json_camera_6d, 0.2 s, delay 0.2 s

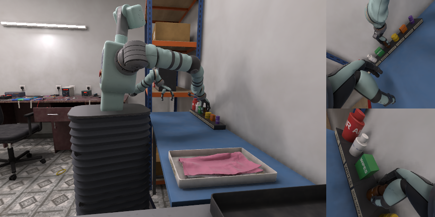R 302 22 1229, -1 98 19, 83 -9 55, 21, tips 12 21 104, 17 54 105, 3 54 105. L 31 -69 1257, -1 98 20, -98 3 -22, 59, tips 13 -3 105, 18 -75 106, 4 -74 105. Base. Camera 308, 1 -98 -19
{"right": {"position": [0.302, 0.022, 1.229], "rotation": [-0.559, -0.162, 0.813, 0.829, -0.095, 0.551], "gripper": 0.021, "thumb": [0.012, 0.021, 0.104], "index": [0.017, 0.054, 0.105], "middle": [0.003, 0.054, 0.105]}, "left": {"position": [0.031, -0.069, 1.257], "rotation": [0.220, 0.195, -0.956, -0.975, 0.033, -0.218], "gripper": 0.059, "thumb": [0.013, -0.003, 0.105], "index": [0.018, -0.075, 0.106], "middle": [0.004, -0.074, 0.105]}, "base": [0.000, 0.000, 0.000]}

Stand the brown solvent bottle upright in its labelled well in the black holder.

{"right": {"position": [0.302, 0.022, 1.229], "rotation": [-0.559, -0.162, 0.813, 0.829, -0.095, 0.551], "gripper": 0.026, "thumb": [0.012, 0.018, 0.104], "index": [0.018, 0.058, 0.105], "middle": [0.003, 0.057, 0.105]}, "left": {"position": [0.031, -0.069, 1.257], "rotation": [0.220, 0.196, -0.955, -0.975, 0.033, -0.218], "gripper": 0.059, "thumb": [0.012, -0.003, 0.105], "index": [0.018, -0.075, 0.106], "middle": [0.004, -0.075, 0.105]}, "base": [0.000, 0.000, 0.000]}
